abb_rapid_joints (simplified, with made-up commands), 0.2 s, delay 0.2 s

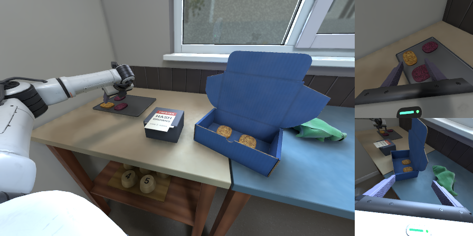R joints 77 48 -28 89 -78 94 -21, 529 -209 226, 35 71 -61, 90 -44 0, 128. L joints 115 74 -113 82 -135 92 89, 467 716 69, 8 77 -63, 99 -10 0, 74. Torso joints 277. Base. Head 34 33. Camera 144 51 349, 69 48 -54, 57 -82 0
T_ROB_R: MoveAbsJ [77.3,48.5,-28.2,88.8,-77.6,94.2,-21.3], v10, fine, tool0;
T_ROB_R: g_MoveTo 128.0;
T_ROB_L: MoveAbsJ [114.8,74.0,-113.0,82.3,-134.5,92.1,89.3], v10, fine, tool0;
T_ROB_L: g_MoveTo 74.4;
Set_torso [277.4];
Set_base [0.0,0.0,0.0];
Set_head [34.4,32.7];

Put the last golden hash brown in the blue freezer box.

T_ROB_L: MoveAbsJ [110.7,70.8,-112.8,68.1,-134.8,88.1,89.0], v300, fine, tool0;
Set_base [-0.2,0.1,0.0];
